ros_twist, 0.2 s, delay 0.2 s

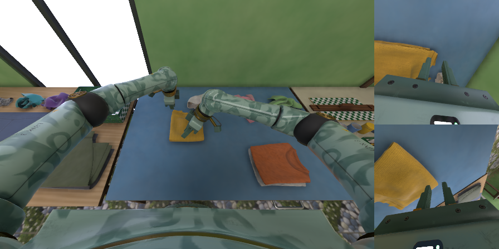R 440 7 879, -12 50 -86, -91 29 30, 28. L 631 84 869, 25 1 -97, 97 2 25, 28. Base. Head 0 54. Camera 137 0 1369, 58 0 -81, 0 -100 0

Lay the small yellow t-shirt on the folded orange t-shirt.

right_twist: {linear: {x: 0.015, y: -0.136, z: -0.020}, angular: {x: -0.71, y: -0.31, z: 0.55}}
right_gripper: {position: 0.028}
left_twist: {linear: {x: 0.000, y: 0.000, z: 0.000}, angular: {x: 0.00, y: 0.00, z: 0.00}}
left_gripper: {position: 0.028}
cmd_vel: {linear: {x: 0.000, y: 0.000}, angular: {z: 0.00}}
head: {pan: 0.00, tilt: 0.00}
